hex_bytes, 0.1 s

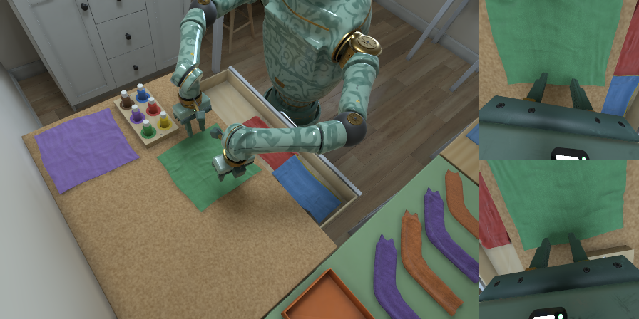R -59 794 592, 11 98 -14, -79 0 -62, 36. L 53 792 434, -6 99 11, 88 0 48, 45. Base. Camera 1636, 9 85 52, 99 -11 0

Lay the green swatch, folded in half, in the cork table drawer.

80483C819800800800ABA7F87E08157F4839762A30800800800
